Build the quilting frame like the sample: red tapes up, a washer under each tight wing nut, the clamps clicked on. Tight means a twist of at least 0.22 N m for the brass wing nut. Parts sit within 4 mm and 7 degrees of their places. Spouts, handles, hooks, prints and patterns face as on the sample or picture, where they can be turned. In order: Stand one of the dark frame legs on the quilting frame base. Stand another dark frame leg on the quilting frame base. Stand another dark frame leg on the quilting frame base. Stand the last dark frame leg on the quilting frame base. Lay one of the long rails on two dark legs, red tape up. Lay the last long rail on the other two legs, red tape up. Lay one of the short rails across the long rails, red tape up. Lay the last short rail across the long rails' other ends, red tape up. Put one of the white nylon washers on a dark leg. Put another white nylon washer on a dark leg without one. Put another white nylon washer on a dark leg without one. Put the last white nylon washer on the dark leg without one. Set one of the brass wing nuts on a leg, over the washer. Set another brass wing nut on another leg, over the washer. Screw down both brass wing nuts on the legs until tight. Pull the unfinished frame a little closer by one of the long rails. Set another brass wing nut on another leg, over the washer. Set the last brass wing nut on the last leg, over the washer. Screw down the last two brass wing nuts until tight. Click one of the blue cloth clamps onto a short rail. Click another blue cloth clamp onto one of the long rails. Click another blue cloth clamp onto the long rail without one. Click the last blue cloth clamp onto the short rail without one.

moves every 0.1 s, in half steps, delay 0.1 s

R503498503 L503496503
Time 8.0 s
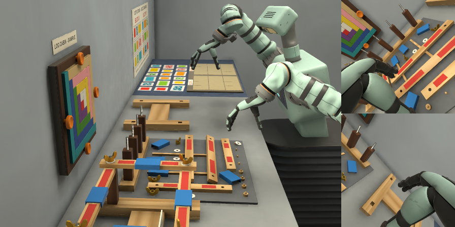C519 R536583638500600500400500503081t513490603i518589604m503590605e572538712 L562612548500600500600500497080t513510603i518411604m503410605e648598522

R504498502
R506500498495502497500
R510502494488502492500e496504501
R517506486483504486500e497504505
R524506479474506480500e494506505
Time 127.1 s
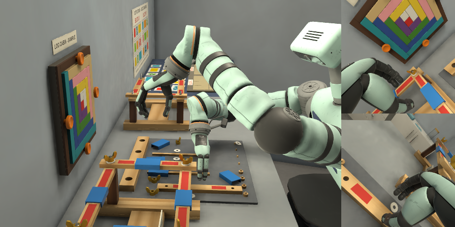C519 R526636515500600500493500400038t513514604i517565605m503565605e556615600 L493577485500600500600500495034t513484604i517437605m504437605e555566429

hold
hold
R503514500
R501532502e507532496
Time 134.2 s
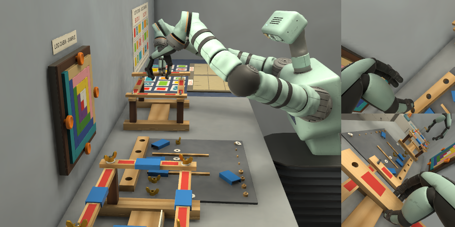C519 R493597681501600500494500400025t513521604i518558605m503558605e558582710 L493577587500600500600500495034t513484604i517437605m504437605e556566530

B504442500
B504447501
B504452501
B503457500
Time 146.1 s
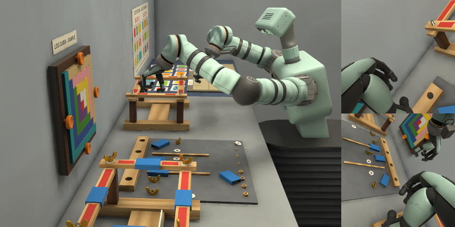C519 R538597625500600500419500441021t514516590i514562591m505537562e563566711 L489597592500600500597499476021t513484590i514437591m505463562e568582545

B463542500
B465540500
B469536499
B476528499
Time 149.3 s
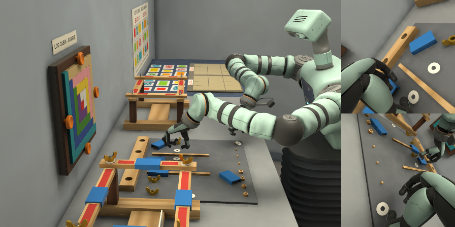C519 R566643600500600500419500441021t514516590i514562591m505537562e575591688 L506643569500600500597500476021t513484590i514437591m505463562e588603517

R500546500 L500548497
R501536502 L503536500
R504520502 L504518502
hold
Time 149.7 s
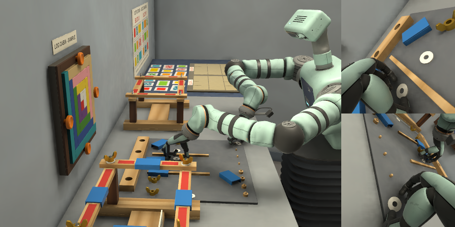C519 R566651600500600500419500441021t514516590i514562591m505537562e575597688 L506651568499600500597501476021t513484590i514437591m505463562e589607517

hold
hold
Rt500502500i500498500 Lt500497500i500502500
Rt500505500i500496500 Lt501495500i500505500
Ri500496500
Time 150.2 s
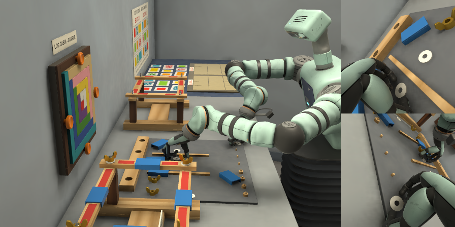C519 R566651600500600500419500441019t514517590i514561591m505537562e575597688 L506651568499600500597501476019t513482590i514438591m505463562e589607517

Ri500496500 Li501504501
Rt500502500i500496500 Li500504501
Rt500502500i500496500 Lt500499500i500504500
Rt500502500i500496500 Lt500498500i500505500
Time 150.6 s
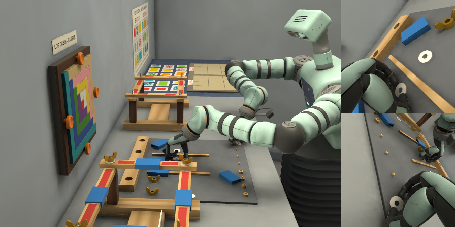C519 R566651600500600500419500441013t514521590i514556591m505537562e575597688 L506651568499600500597501476013t514479590i514443591m505464562e589607517

Rt500503500i500496500 Lt500497500i500505500
Rt501503500i501496500 Lt500497500i500504500
Rt500499500i500499500 Lt500501500i500501500
Rt500502499i500497499m500500499 Lt500499499i500502499m500500499
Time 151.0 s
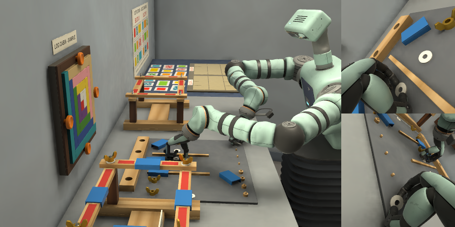C519 R566651600500600500419500441008t514524590i515552591m505537562e575597688 L506651568499600500597501476010t514477591i515446592m505464562e589607517

Rt500503499i500497499m500500497 Lt500498499i500503498m500500497
Rt500504500i500496500m500500501 Lt501496499i501504499
Rt500504501i500496501m500500501 Lm500500497
Rt500503501i500496501 Lt500497499m500500497
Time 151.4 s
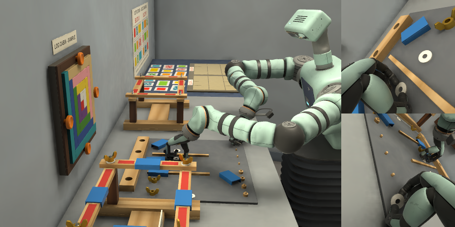C519 R566651600500600500419500441003t514527590i515549591m505536562e575597688 L506651568499600500597501476010t515477590i515446591m505463559e589607517

Ri500496500
Rt500503500i500495500 Lm500500497
Rt500504500i501495500
Rt500504500
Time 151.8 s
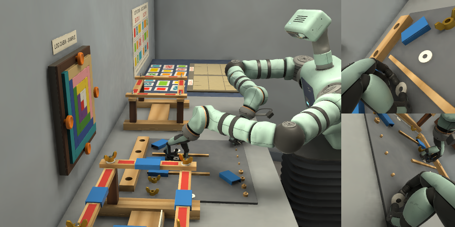C519 R566651600500600500419500441000t514530591i516544592m505537562e575597688 L506651568499600500597501476009t515477590i515446592m505463556e589607517

Rt500500499i500499499 Lm500499498
Rt500502498i500498498m500500499
Rt501503497i501497497m500500497
Rt501505498i501496498
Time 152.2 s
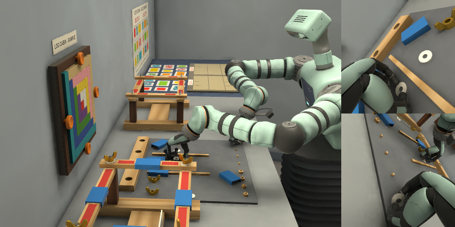C519 R566651600500600500419500441000t514530590i516543591m505537561e575597688 L506651568499600500597501476010t515477590i515446592m505462554e589607517

Rm500500497
Ri500497499m500500497
hold
Rm500500497
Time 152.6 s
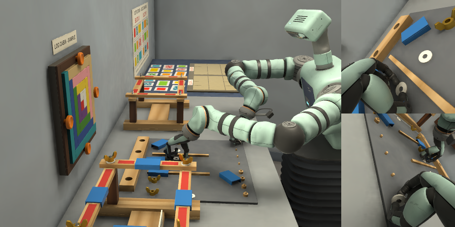C519 R566651600500600500419500441000t515531590i516542591m506537557e575597688 L506651568499600500597501476010t515477590i515446592m505462554e589607517

R501496502
R501490502 L501492502
R501484502m500501498 L501484502
R501480502 L501478502t500497499i500505498
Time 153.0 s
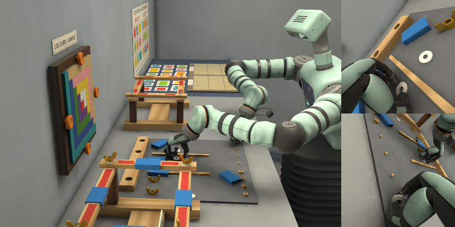C519 R566650600500600500419500441000t515531590i516542591m506537555e575596688 L506650568499600500597501476010t515477590i515446592m505462554e589607517

R504478502 L503478503
R504478502 L503476503
R501478502 L503476503
R501476502 L503476500
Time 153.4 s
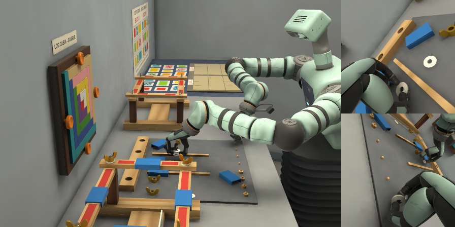C519 R566646600500600500419500441000t515531590i516542591m506538554e575593688 L506646568499600500597501476010t515477591i515447592m505462554e588605517

R501476502 L503476500
R503484503
L503492503
hold
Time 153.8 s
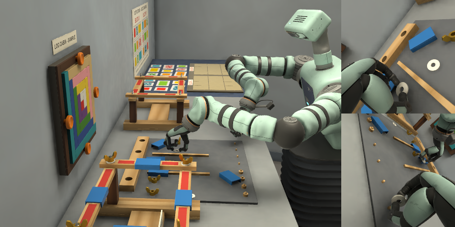C519 R566643600500600500419500441000t515531590i516542591m506538554e575591688 L506643568499600500597501476010t515477591i515447592m505462554e588603517

hold
R503478513 L504480526500504500500
R504456529 L506464553500510500500
R506442543499500498500 L506452574500512500500
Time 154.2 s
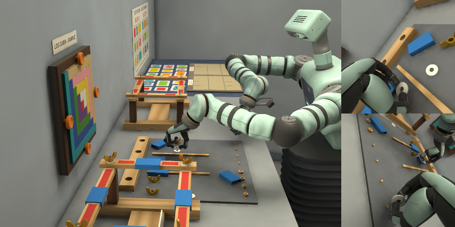C519 R566638603500600500419500441000t515531590i516542591m506538554e575588691 L507639573499600500596501473010t515477591i515447592m505462554e586602519

R506432550 L505444585500514500500
R506426553 L507442590500514500500
R506424553e518462551 L507442590500514500500
R508424552 L507440590500516500500
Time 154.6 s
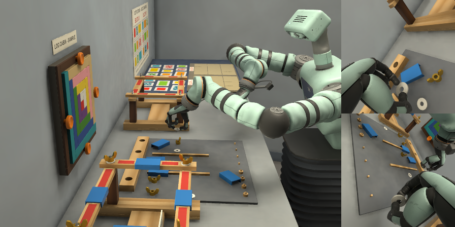C519 R567623614500600499419500441000t515531590i516542591m506538554e579578703 L507627593499600500593501463010t515477591i515447592m505462554e578598530

R506426553t500505498i500498500 L507442590500516500500
R506424553 L507440590500514500500
R506424553 L507440590500514500500
R506424553t501505497i501496498 L507440590501516502500
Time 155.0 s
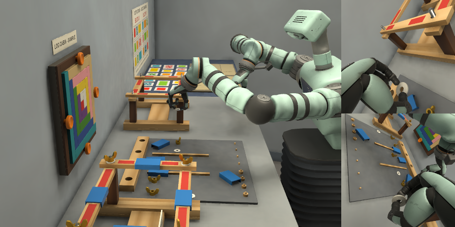C519 R568607626500600499419500441000t514532590i516543592m506538554e585569715 L508615613500600500588500452010t515477591i515447592m505462554e571592544

R506426553 L508442588501516502500
R506426550 L508444588500514500500
R505426549 L505444588500514500500
R505432546 L505454585501514502500
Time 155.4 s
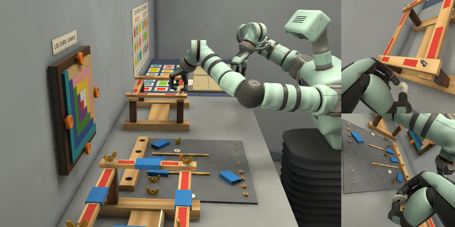C519 R569590638500600499419500441000t514532590i516543592m506538554e594562724 L509602633501600499582499442010t515477591i515447592m505462554e567584563

R506442540 L506470577501512502500
R503454531500502500500 L505500549501508502500
R503466521 L504526520501504502500
R502480509 L504522502
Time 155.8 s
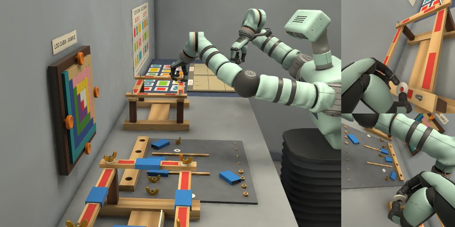C519 R570580645500600499419500442000t515532590i516543592m506538554e600559729 L510602645500600500578500437010t515477591i515447592m505462554e567584573

R502492499
hold
hold
hold
hold
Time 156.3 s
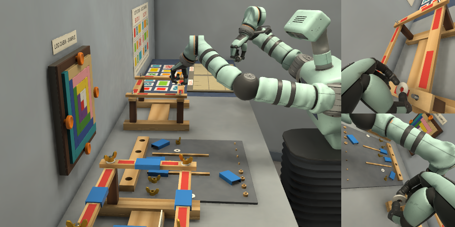C519 R570580646500600499419500442000t515532590i516543592m506538554e600558729 L510603645500600500577500437010t515477591i515447592m505462554e567584572

L502498496
R502498496
hold
hold
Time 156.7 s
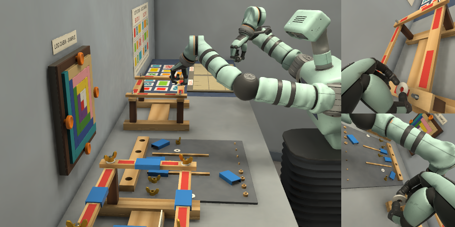C519 R569580645500600499419500442000t515532590i516543592m506538554e600558729 L510603644500600500577500437010t515477591i515447592m505462554e567585572

hold
L507506496
L510516494i501504498
L508522493t499497499m500500501
L506520495t499498499
